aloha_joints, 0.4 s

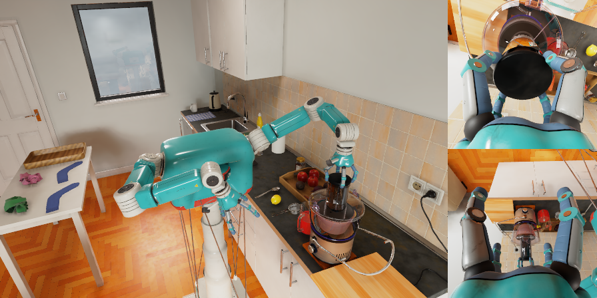R joints 90 39 -58 96 103 -80 -57, 433 -7 394, 1 43 -90, -70 65 31, 126, tips 0 -73 123, 72 0 123, 0 72 123, -72 0 123. L joints 133 90 -128 96 -61 86 -102, 415 458 410, 0 -1 -100, -52 -85 1, 83, tips 0 50 123, 48 0 123, 0 -47 123, -48 0 123. Torso joints 612. Base. Camera 1191 -305 1046, -86 29 -43, 34 94 -6
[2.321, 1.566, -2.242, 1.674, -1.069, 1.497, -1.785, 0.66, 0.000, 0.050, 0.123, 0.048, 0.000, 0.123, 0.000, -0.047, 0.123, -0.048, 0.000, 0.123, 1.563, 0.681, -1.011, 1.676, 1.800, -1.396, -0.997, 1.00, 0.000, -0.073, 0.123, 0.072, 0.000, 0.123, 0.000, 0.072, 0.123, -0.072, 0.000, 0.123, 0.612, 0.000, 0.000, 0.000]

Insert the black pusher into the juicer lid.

[2.320, 1.571, -2.242, 1.676, -1.072, 1.498, -1.788, 0.54, 0.000, 0.029, 0.120, 0.009, -0.001, 0.112, 0.000, -0.010, 0.112, -0.010, -0.001, 0.112, 1.564, 0.679, -1.011, 1.676, 1.800, -1.396, -0.996, 1.00, 0.000, -0.073, 0.123, 0.072, 0.000, 0.123, 0.000, 0.072, 0.123, -0.072, 0.000, 0.123, 0.612, 0.000, 0.000, 0.000]
